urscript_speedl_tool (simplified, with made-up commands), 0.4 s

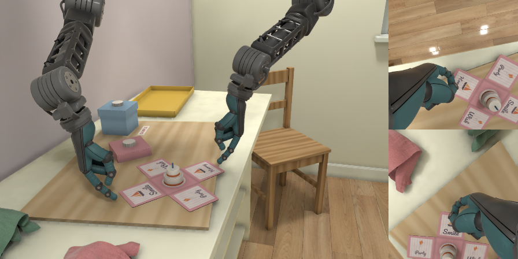R -165 365 670, 86 51 10, -50 86 -6, 0, tips 33 78 94, 28 110 122, 5 40 64, -10 38 59. L 19 364 818, -86 50 -11, -49 -87 -6, 0, tips 33 -78 94, 29 -111 121, 5 -40 64, -10 -38 59. Base. Camera 448, -1 38 93, 100 4 0

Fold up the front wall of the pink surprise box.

right: speedl(in_tool([-0.023, -0.012, 0.020, 0.02, -0.08, -0.03]), a=5)
right: rq_move(255)
right: set_thumb([0.000, 0.000, 0.000])
right: set_index([0.000, 0.000, 0.000])
right: set_middle([0.000, 0.000, 0.000])
right: set_ring([0.000, 0.000, 0.000])
left: speedl(in_tool([-0.031, -0.001, -0.002, 0.00, 0.08, -0.05]), a=5)
left: rq_move(255)
left: set_thumb([0.000, 0.000, 0.000])
left: set_index([-0.002, 0.002, -0.001])
left: set_middle([0.000, 0.000, 0.000])
left: set_ring([0.000, 0.000, 0.000])
set_base([0.000, 0.000, 0.000])
